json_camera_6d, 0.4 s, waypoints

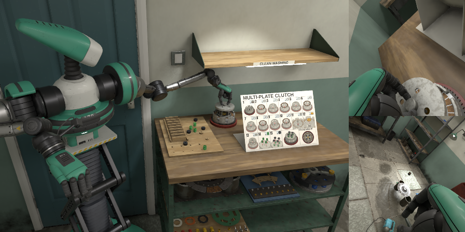R -250 218 740, 10 93 36, 80 14 -58, 5, tips 15 32 125, 16 61 126, 7 43 74, -10 40 66, -21 39 59. L 312 -80 1671, 2 89 46, -100 6 -7, 9, tips 15 -31 124, 15 -64 125, 7 -45 63, -10 -43 56, -22 -42 51. Base. Camera 801, 0 -90 -44
{"right": {"position": [-0.250, 0.218, 0.740], "rotation": [0.591, -0.350, 0.727, 0.800, 0.138, -0.584], "gripper": 0.005, "thumb": [0.015, 0.032, 0.125], "index": [0.016, 0.061, 0.126], "middle": [0.007, 0.043, 0.074], "ring": [-0.010, 0.040, 0.066], "little": [-0.021, 0.039, 0.059]}, "left": {"position": [0.312, -0.080, 1.671], "rotation": [0.091, 0.454, -0.886, -0.996, 0.057, -0.073], "gripper": 0.009, "thumb": [0.015, -0.031, 0.124], "index": [0.015, -0.064, 0.125], "middle": [0.007, -0.045, 0.063], "ring": [-0.010, -0.043, 0.056], "little": [-0.022, -0.042, 0.051]}, "base": [0.000, 0.000, 0.000]}

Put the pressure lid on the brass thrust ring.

{"right": {"position": [-0.251, 0.218, 0.740], "rotation": [0.591, -0.351, 0.726, 0.800, 0.138, -0.585], "gripper": 0.006, "thumb": [0.015, 0.033, 0.125], "index": [0.016, 0.061, 0.126], "middle": [0.006, 0.043, 0.074], "ring": [-0.010, 0.040, 0.066], "little": [-0.021, 0.039, 0.059]}, "left": {"position": [0.312, -0.066, 1.677], "rotation": [0.091, 0.454, -0.886, -0.996, 0.058, -0.073], "gripper": 0.000, "thumb": [0.016, -0.046, 0.119], "index": [0.017, -0.049, 0.120], "middle": [0.007, -0.045, 0.064], "ring": [-0.010, -0.043, 0.056], "little": [-0.021, -0.042, 0.051]}, "base": [0.000, 0.000, 0.000]}
